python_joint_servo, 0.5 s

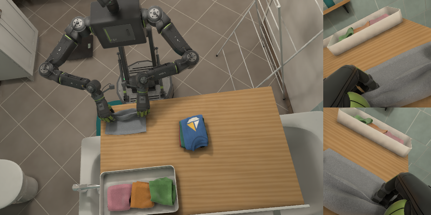R joints 76 44 -86 112 38 -61 80, 532 -100 874, 12 23 -96, 99 4 13, 18, tips 16 28 124, 21 60 125, 4 61 125, -12 56 122, -28 57 109. L joints 66 35 -75 112 32 -75 82, 521 56 875, 13 -23 -96, -99 -3 -12, 17, tips 15 -32 123, 21 -63 125, 4 -65 125, -12 -59 122, -28 -61 109. Torso joints 361. Base. Camera 1077 297 2248, -38 -7 -92, 8 99 -11
right.servo_j([1.322, 0.774, -1.507, 1.954, 0.669, -1.067, 1.404])
right.gripper.move(0.018)
right.move_thumb(0.016, 0.028, 0.124)
right.move_index(0.021, 0.060, 0.125)
right.move_middle(0.004, 0.061, 0.125)
right.move_ring(-0.012, 0.056, 0.122)
right.move_little(-0.028, 0.057, 0.109)
left.servo_j([1.156, 0.614, -1.311, 1.961, 0.560, -1.305, 1.426])
left.gripper.move(0.017)
left.move_thumb(0.015, -0.032, 0.123)
left.move_index(0.021, -0.063, 0.125)
left.move_middle(0.004, -0.065, 0.125)
left.move_ring(-0.012, -0.059, 0.122)
left.move_little(-0.028, -0.061, 0.109)
torso.move(0.361)
base.move(0.000, 0.000, 0.000)

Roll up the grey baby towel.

right.servo_j([1.355, 0.750, -1.503, 1.898, 0.802, -1.085, 1.338])
right.gripper.move(0.016)
right.move_thumb(0.015, 0.028, 0.124)
right.move_index(0.021, 0.058, 0.125)
right.move_middle(0.004, 0.061, 0.124)
right.move_ring(-0.012, 0.054, 0.122)
right.move_little(-0.028, 0.056, 0.109)
left.servo_j([1.181, 0.599, -1.292, 1.909, 0.672, -1.320, 1.380])
left.gripper.move(0.018)
left.move_thumb(0.015, -0.031, 0.124)
left.move_index(0.022, -0.063, 0.125)
left.move_middle(0.004, -0.064, 0.125)
left.move_ring(-0.012, -0.059, 0.121)
